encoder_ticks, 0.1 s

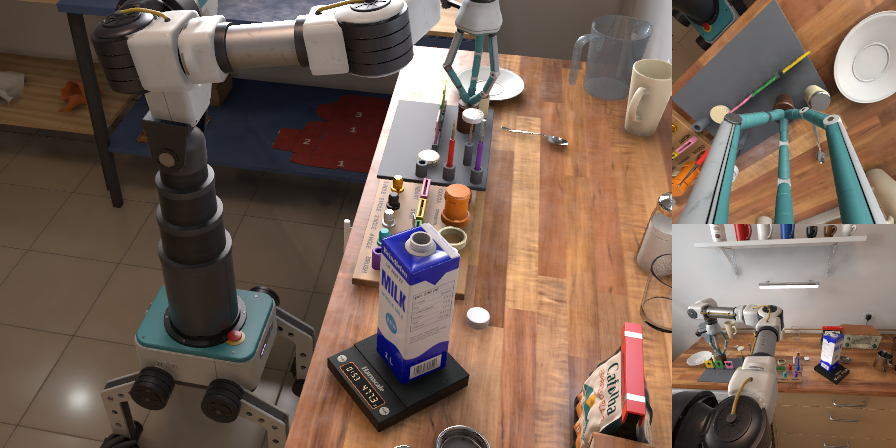R joints 104 5 -90 89 100 -91 60, 558 134 992, 0 0 -100, 91 41 0, 0, tips 0 -5 200, 4 4 200, -6 3 200. Torso joints 314. Base. Camera 581 -1231 1770, -16 76 -63, 98 21 0
3231,2110,1024,3064,3186,1010,2727,0,0,-5,200,4,4,200,-6,3,200,314,0,0,2048

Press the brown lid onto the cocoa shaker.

3219,2113,1016,3068,3175,1020,2727,0,0,5,196,-7,-4,195,4,-3,195,314,0,0,2048
